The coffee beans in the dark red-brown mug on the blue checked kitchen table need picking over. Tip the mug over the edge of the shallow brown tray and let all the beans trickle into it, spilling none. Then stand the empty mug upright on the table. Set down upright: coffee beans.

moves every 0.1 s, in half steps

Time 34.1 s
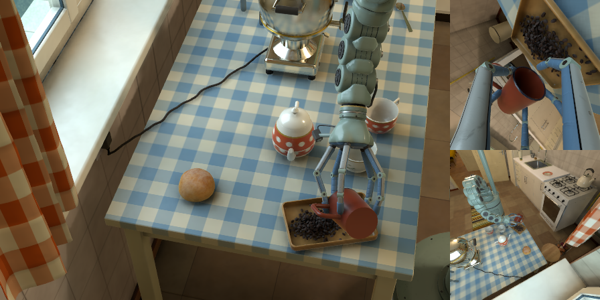C548 R557811479487562423599507490089t500458695i548484691m526535693r461554694l440481694e576713550

R487478504531496515500
R484474504532496516500
R482476507534496515500
R477478508535496516500
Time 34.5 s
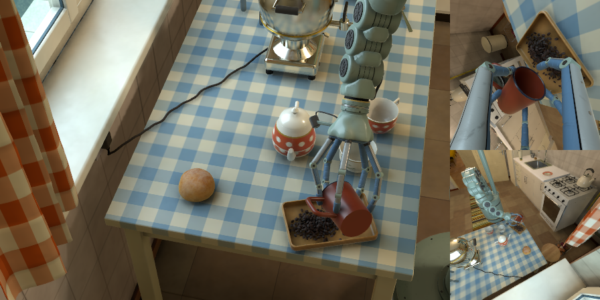C548 R553807482481578440598520496089t500458695i548484691m526535693r461554694l440481694e581697540

R479480507535496516500
R476480507534496515500
R472482508535496516500
R470486509535498516500
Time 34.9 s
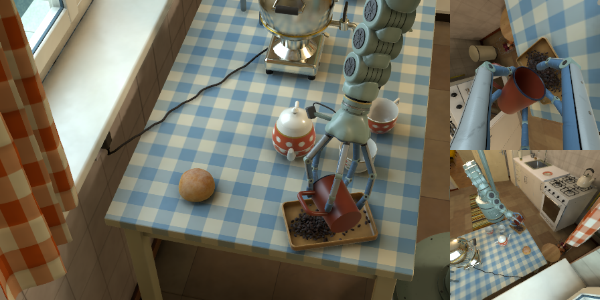C548 R547804485473588461595532505089t500458695i548484691m526535693r461554694l440481694e585687528

R469488511535498516500
R467488512535496516500
R469490511535496516500
R469494511535498516500
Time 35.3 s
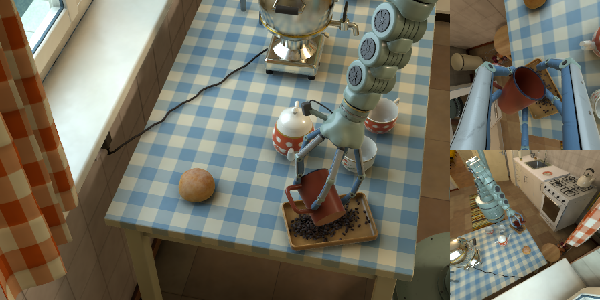C548 R539801489463591483590540517089t500458695i548484691m526535693r461554694l440481694e587682515

R467496512535498516500
R467498512535496516500
R467498512535496516500
R466500514535498516500e491522450
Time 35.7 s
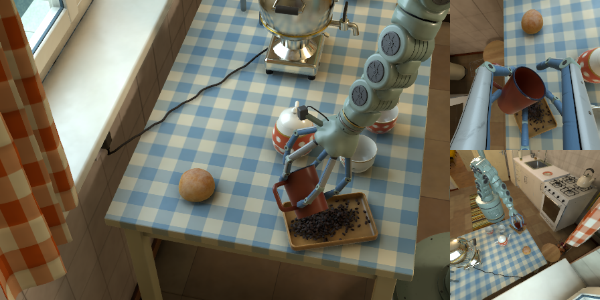C548 R531800493453588505585544530089t500458695i548484691m526535693r461554694l440481694e587683503

R467502515535498516500e489528446
R467504515535496516500
R467504512537496517500
R466508514537496517500
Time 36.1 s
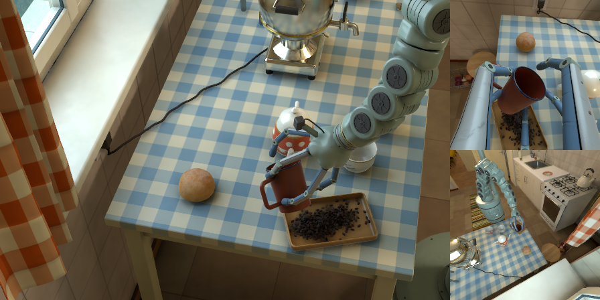C548 R524800498442578525578544544089t500458695i548484691m526535693r461554694l440481694e584689491

R469510514537496517500
R470510515534496517500
R473516512535496516500
R470518515535498516500
